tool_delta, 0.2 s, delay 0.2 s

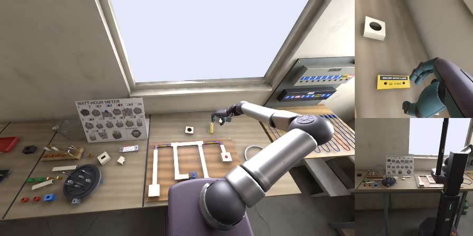R 293 750 574, 4 100 -4, -74 5 67, 43, tips 15 18 124, 23 76 125, 6 76 125, -10 41 66, -21 39 60. Base. Head -4 51. Camera 1673, 0 77 63, 100 0 0

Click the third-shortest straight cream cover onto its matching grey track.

R405507518494499473499i500500500m500501500r500500500l500500500 B500500500
